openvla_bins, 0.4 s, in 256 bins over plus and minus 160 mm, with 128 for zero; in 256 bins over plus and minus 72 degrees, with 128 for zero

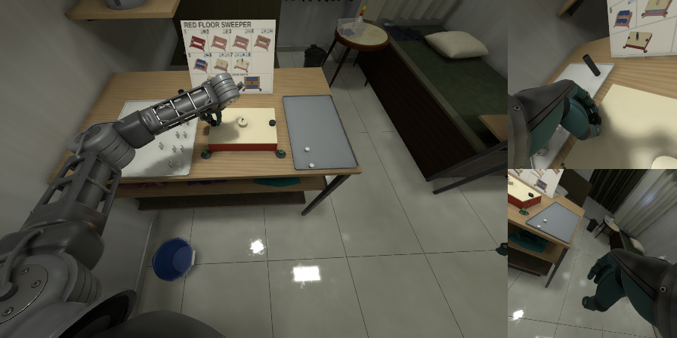R 498 185 318, 0 48 88, 20 -86 47, 36, tips 15 21 124, 24 72 126, 6 72 125, -10 41 66. L -168 -200 709, 0 48 88, 87 44 -24, 23, tips 15 -27 124, 24 -64 126, 7 -66 125, -10 -40 66. Base. Head 29 61. Camera 1444, 0 -48 -88

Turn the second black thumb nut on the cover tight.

128 128 128 128 128 128 96 128 128 128 128 128 128 128 128 128 128 128 128 129 129 128 127 168 200 9 130 107 119 126 139 124 127 138 124 128 128 124 128 128 128 128 128
